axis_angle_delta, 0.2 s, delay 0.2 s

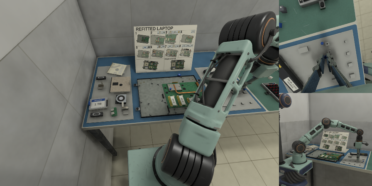R 374 -501 889, 0 0 -100, -100 1 0, 10. Base. Head -6 52. Camera -5 127 1398, 61 -6 -79, -10 -99 0

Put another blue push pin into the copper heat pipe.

position: 1.3 6.6 2.3; gripper: 0.0
